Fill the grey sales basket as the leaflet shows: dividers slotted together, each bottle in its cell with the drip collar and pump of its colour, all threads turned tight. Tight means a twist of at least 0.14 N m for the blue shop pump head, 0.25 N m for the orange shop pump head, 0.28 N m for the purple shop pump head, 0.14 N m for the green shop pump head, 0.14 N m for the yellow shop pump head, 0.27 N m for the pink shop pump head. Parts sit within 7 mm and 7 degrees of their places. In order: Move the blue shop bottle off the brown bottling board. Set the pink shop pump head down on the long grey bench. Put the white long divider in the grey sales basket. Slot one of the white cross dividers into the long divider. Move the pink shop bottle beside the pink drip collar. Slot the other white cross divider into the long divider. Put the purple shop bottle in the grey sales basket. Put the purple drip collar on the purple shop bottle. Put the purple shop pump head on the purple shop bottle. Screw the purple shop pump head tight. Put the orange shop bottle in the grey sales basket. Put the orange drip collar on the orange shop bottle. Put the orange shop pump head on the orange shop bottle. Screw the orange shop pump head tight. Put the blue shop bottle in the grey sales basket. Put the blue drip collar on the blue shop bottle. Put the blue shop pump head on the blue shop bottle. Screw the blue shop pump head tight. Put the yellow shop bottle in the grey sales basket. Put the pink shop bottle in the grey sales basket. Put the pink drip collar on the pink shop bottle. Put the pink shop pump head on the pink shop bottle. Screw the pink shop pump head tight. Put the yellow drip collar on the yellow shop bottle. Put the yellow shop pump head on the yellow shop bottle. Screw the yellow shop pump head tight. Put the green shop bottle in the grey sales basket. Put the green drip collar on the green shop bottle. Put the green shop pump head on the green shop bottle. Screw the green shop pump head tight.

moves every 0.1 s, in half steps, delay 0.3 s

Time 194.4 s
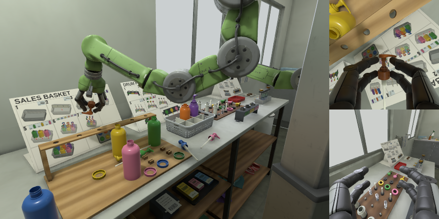C518 R600532539514524596599500485068t518458647i518542647m482542646r482458647e632523414 L424552431468588535406473482022t518519647i518481647m482480647r482520647e512523387

Re500498500 L564476583500546542500
L565474585495540544500
L566474587490534548500
L567476584489532551500m500507498r500493498
L567474584489532553500
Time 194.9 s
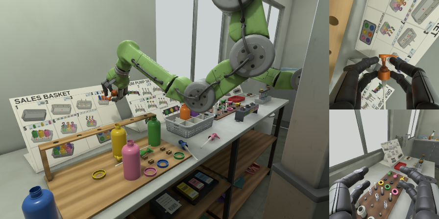C518 R600531539514524596599500485068t518458647i518542647m482542646r482458647e632522414 L442544458453571552429434525022t518519647i518481647m482480647r482520647e531531387

L568478582489532553500m500508498
L571478578489532553500
L578480569487532553500
L585484563486532554500r500492498
L589488553482524556500m500508498
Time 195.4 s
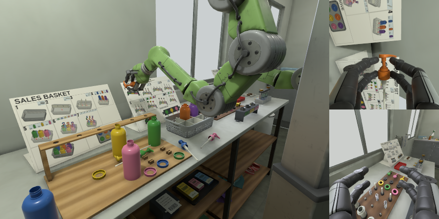C518 R600532539514524596599500485068t518458647i518542647m482542646r482458647e632523414 L460537481439550561479415549022t518519647i518481647m482480647r482520647e540535385

L596492542481516558500
L603496531479510561500
L606498521478508561500m500509498
L608500516479508561500
L608502512481508558500r500491497
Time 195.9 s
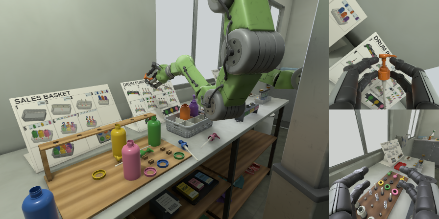C518 R600532539514524596599500485068t518458647i518542647m482542646r482458647e632523414 L485534495431527567534430563022t518519647i518481647m482480647r482520647e543537380

L610502509479508559500
L607502508479506559500
L601502508482506556500m500509497
L592504507482506549500
L562510505486504533500r500490497
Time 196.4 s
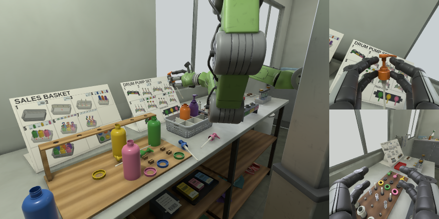C518 R600532539514524596599500485068t518458647i518542647m482542646r482458647e632523414 L516533499428500569567474570022t518519647i518481647m482480647r482520647e544539380

L530516500493502517500
L508510499
L499504498
L497500497500500500500
hold
